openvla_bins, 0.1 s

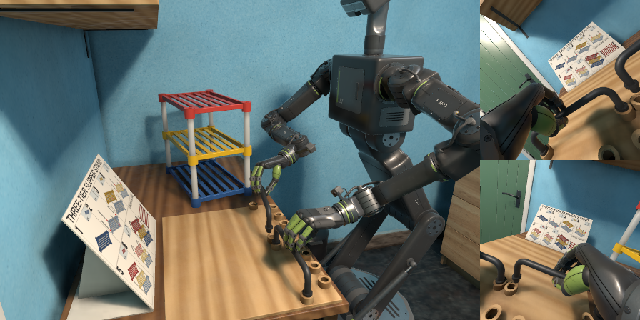R 74 100 1092, -26 94 -20, -89 -32 -34, 10, tips 15 35 124, 20 60 125, 4 59 125, -13 56 121, -27 59 109. L 135 216 866, -54 83 15, 81 46 37, 10, tips 16 -35 123, 22 -60 125, 4 -60 125, -12 -60 121, -28 -57 109. Base. Camera 591, -2 -94 -34

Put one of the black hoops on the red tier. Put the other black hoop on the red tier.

125 112 123 128 130 128 0 128 128 128 128 128 128 128 128 128 128 128 128 128 128 128 128 128 128 128 128 128 0 128 128 128 128 128 128 128 128 128 128 128 128 128 128 128 128 128 128
